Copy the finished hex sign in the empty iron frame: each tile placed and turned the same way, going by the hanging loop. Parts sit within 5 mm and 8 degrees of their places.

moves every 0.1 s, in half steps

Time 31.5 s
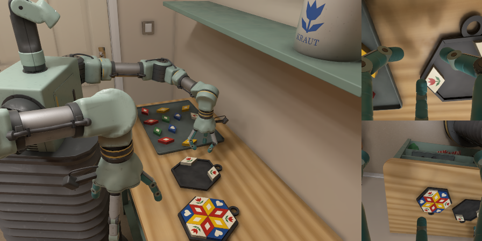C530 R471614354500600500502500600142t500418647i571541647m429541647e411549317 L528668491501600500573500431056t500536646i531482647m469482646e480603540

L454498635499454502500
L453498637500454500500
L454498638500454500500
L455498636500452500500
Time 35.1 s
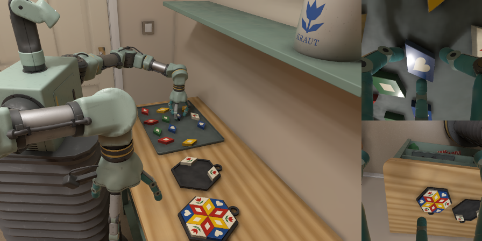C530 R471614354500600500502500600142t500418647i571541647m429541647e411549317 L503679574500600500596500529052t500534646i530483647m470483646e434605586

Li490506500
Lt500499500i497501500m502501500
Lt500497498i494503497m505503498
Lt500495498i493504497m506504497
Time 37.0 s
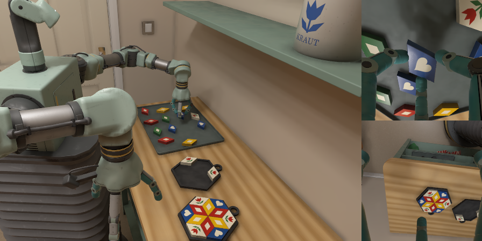C530 R471614355500600500502500600142t500418647i571541647m429541647e411549317 L507669559501600500592499539041t500529647i525486646m476485647e440603583

L539488358500478500500
L540492356500478500500
L539494358500478500500
L539496358500478500500
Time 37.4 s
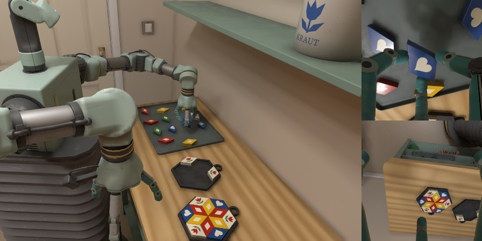C530 R471614354500600500502500600142t500418647i571541647m429541647e411549317 L513668536500600500586499550041t500530647i525486646m476486646e453606574

L539496358498478499500
L539496358498478499500
L539496358498478499500m504505499
L539498358500478500500
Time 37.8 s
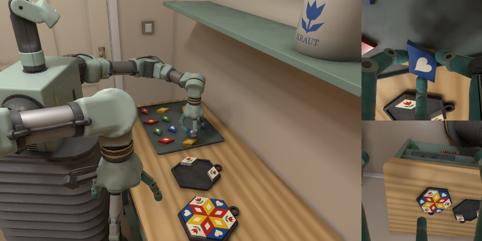C530 R471614354500600500502500600142t500418647i571541647m429541647e411549317 L520668514500600500580500561041t500530647i525486646m476486646e466609561

L539500358500478500500
L538502360500478500500
L539504363498478499500
L533508376498478499500i496505499
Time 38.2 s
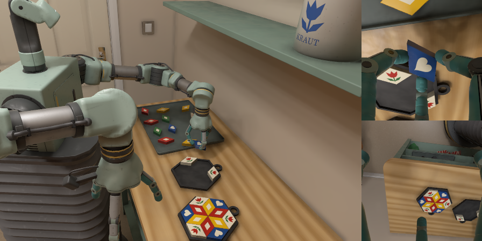C530 R471614354500600500502500600142t500418647i571541647m429541647e411549317 L526669491500600500572500570042t500530647i525486646m475486647e477611542

L530510393499478497500
L521514420501482498500
L513516445500486500500
L505512471
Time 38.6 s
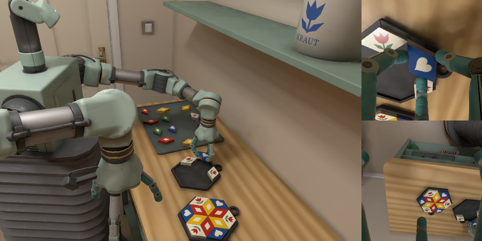C530 R471614354500600500502500600142t500418647i571541647m429541647e411549317 L531671476500600500564499577042t500530647i525486647m475486647e482612528

L501506487498496499500
L499500497
hold
hold
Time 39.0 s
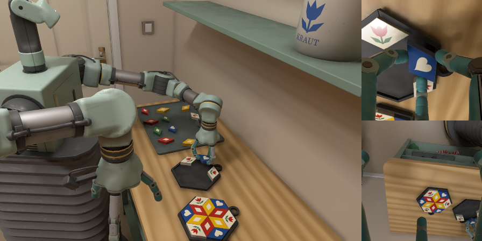C530 R471614354500600500502500600142t500418647i571541647m429541647e411549317 L531672474501600500562500578042t500530647i525486647m475486647e483613526

hold
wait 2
L497496505
hold
hold
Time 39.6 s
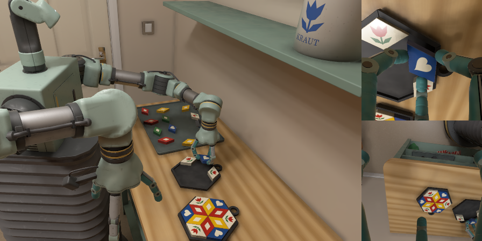C530 R471614354500600500502500600142t500418647i571541647m429541647e411549317 L531672474501600500562500578042t500530647i525486647m475486647e483613527

hold
hold
L499508502500498500500
L499520502
L499528502
